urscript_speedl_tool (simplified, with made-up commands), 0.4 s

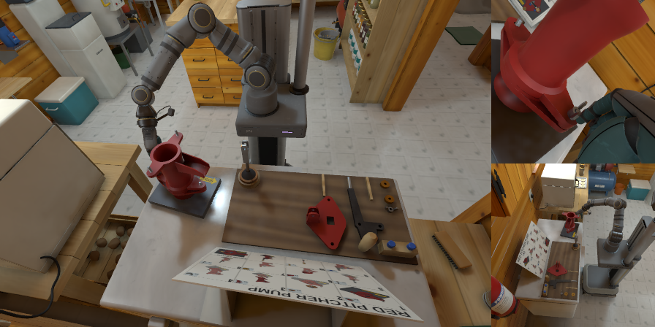R -366 613 547, 0 100 -5, 2 -5 -100, 52, tips 13 -4 105, 10 85 104, 5 36 62. Base. Camera 722, -7 78 63, 100 9 0

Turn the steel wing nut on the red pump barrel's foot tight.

speedl(in_tool([0.028, 0.037, 0.003, 0.00, 0.00, 0.00]), a=5)
rq_move(102)
set_thumb([0.000, 0.000, 0.000])
set_index([0.004, -0.004, -0.001])
set_middle([0.000, 0.000, 0.000])
set_base([0.000, 0.000, 0.000])
